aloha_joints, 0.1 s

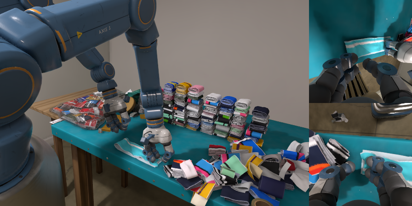R joints -5 65 -16 91 -37 30 -54, 502 -225 789, -2 -21 -98, 8 98 -21, 20, tips 0 -22 116, 15 21 117, -15 20 117. L joints -9 66 0 84 10 32 86, 521 -39 850, -3 -42 -91, -8 -90 42, 8, tips 0 16 116, 15 -14 117, -15 -14 117. Torso joints 224. Camera -112 -516 1231, 83 44 -33, 48 -88 5
[-0.158, 1.151, -0.004, 1.466, 0.170, 0.553, 1.500, 0.07, 0.000, 0.016, 0.116, 0.015, -0.014, 0.117, -0.015, -0.014, 0.117, -0.082, 1.129, -0.284, 1.593, -0.643, 0.518, -0.951, 0.17, 0.000, -0.022, 0.116, 0.015, 0.021, 0.117, -0.015, 0.020, 0.117, 0.224]

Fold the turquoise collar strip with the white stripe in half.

[-0.187, 1.183, -0.006, 1.437, 0.178, 0.543, 1.520, 0.07, 0.000, 0.016, 0.116, 0.015, -0.015, 0.117, -0.015, -0.015, 0.117, -0.082, 1.130, -0.284, 1.592, -0.642, 0.518, -0.950, 0.18, 0.000, -0.021, 0.116, 0.015, 0.020, 0.117, -0.015, 0.020, 0.117, 0.224]
